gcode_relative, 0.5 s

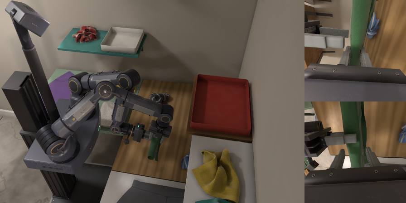R 520 16 932, -24 2 -97, 97 -6 -24, 53. L 509 50 901, 98 -6 -21, -21 1 -98, 23. Base. Camera 681 -927 2154, -13 70 -70, 99 16 -2

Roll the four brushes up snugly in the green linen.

T1 G91 G1 X-3.8 Y0.0 Z-9.2 A-0.3 B-0.2 C-0.1 S45.7
T2 G91 G1 X0.0 Y0.0 Z0.0 A0.0 B0.0 C0.0 S20.4
